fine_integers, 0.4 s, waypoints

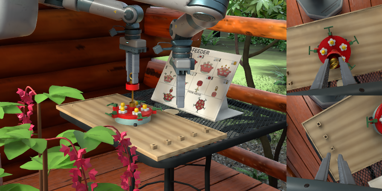R 449 -461 879, 1 0 -100, 85 52 1, 22. L 554 -201 912, 0 0 -100, 45 89 0, 28. Camera -816 -1031 1292, 84 48 -27, 50 -87 0
44906,-46127,87920,15320,27340,26,2195,55429,-20071,91157,-7314,-30516,-40,2820

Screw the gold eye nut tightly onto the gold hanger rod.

44920,-46118,87918,15319,27340,30,2195,55432,-20034,91137,-12552,-28786,45,1193
